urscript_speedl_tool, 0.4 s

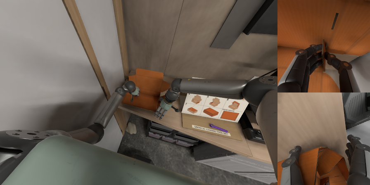R 192 666 376, -6 99 9, -61 3 -80, 126, tips 0 -74 145, 23 71 147, 0 71 146, -23 71 147. L -34 670 559, 11 87 47, -98 1 21, 0, tips 0 8 144, 23 -9 147, 0 -6 147, -23 -3 144. Base. Camera 716, 0 77 64, 100 0 0

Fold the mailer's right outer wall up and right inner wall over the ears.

speedl(in_tool([-0.002, -0.001, -0.001, 0.03, 0.00, 0.03]), a=5) # right
rq_move(1) # right
set_thumb([0.000, 0.006, -0.001]) # right
set_index([0.000, -0.004, 0.000]) # right
set_middle([0.000, -0.004, 0.000]) # right
set_ring([0.000, 0.000, 0.000]) # right
speedl(in_tool([0.000, 0.000, 0.000, 0.00, 0.00, 0.00]), a=5) # left
rq_move(255) # left
set_thumb([0.000, 0.000, 0.000]) # left
set_index([0.000, 0.000, 0.000]) # left
set_middle([0.000, 0.000, 0.000]) # left
set_ring([0.000, 0.000, 0.000]) # left
set_base([0.000, 0.000, 0.000])
